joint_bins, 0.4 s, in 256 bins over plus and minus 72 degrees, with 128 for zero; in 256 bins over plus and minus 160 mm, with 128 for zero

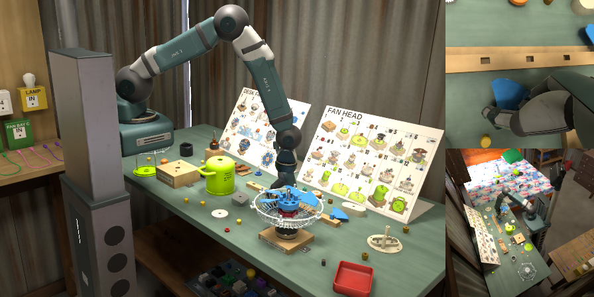R joints 49 53 104 25 -5, 343 -312 25, -45 45 -78, 55 -55 -63, 0, tips 54 36 120, 20 42 116, 5 40 64. Torso joints 713. Base. Camera -470 -1103 615, 58 74 -33, 79 -62 0

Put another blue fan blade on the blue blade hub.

128 130 127 127 128 0 128 128 128 128 128 128 128 128 128 128 128 128 128
